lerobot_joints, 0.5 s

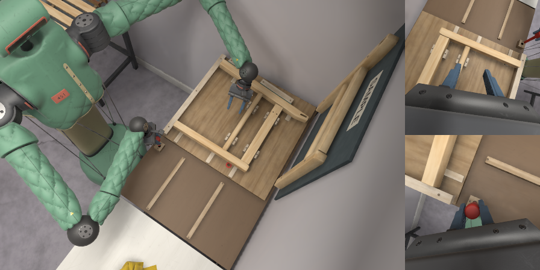R joints 67 20 -102 127 -138 82 73, 477 136 125, 27 21 -94, 62 -79 0, 28. L joints 100 74 -114 102 -61 56 -63, 731 461 277, 12 -53 -84, -98 -21 0, 52. Torso joints 820. Base. Camera 930 -182 1525, -18 32 -93, 81 58 4
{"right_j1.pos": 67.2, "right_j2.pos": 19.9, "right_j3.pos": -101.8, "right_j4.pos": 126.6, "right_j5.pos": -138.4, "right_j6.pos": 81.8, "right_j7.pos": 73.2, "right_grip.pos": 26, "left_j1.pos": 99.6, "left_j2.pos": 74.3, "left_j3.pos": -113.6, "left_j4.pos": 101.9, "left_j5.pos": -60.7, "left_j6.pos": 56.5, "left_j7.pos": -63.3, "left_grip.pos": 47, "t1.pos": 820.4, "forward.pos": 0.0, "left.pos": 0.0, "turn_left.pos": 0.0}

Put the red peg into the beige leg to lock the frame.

{"right_j1.pos": 71.7, "right_j2.pos": 18.2, "right_j3.pos": -96.7, "right_j4.pos": 120.5, "right_j5.pos": -130.1, "right_j6.pos": 80.4, "right_j7.pos": 67.5, "right_grip.pos": 0, "left_j1.pos": 99.7, "left_j2.pos": 74.3, "left_j3.pos": -113.6, "left_j4.pos": 101.9, "left_j5.pos": -60.7, "left_j6.pos": 56.5, "left_j7.pos": -63.2, "left_grip.pos": 47, "t1.pos": 820.1, "forward.pos": 0.0, "left.pos": 0.1, "turn_left.pos": 0.0}
